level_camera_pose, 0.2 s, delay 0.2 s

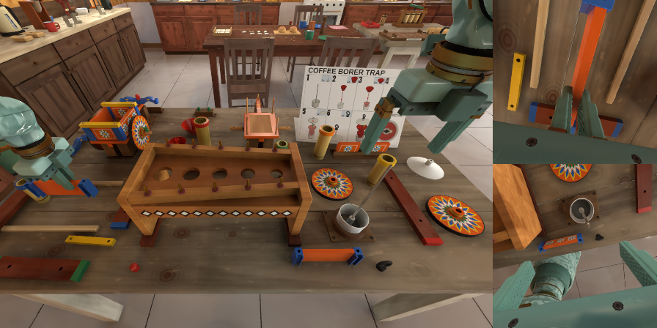R 269 220 265, 1 100 1, 100 -1 0, 110. L -489 430 353, -2 100 0, -1 0 100, 9. Base. Head 0 45. Camera 549, 0 71 71, 100 0 0
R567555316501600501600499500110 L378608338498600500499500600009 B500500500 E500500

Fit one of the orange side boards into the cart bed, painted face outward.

L391591338498600500548501588000
